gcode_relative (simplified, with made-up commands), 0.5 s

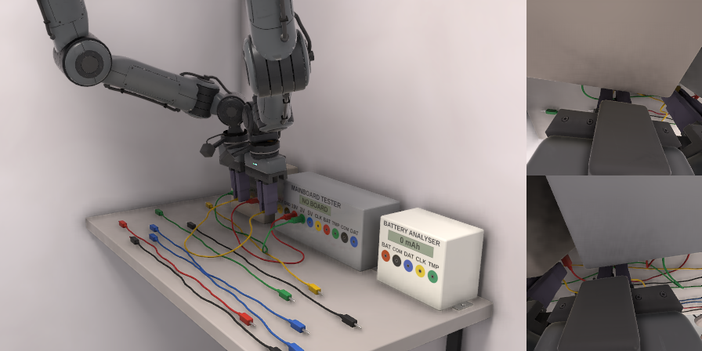R 447 34 66, 10 -2 -99, -30 -96 -1, 10. L 480 143 66, 9 -5 -99, -29 -96 2, 10. Base. Camera -577 -779 476, 75 61 -25, 63 -78 1

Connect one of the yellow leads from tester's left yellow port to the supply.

T1 G91 G1 X8.7 Y-3.6 Z2.5 A-0.1 B-0.9 C-0.3 S0.0
T2 G91 G1 X9.7 Y-4.0 Z3.3 A-0.3 B-0.8 C-0.1 S0.1
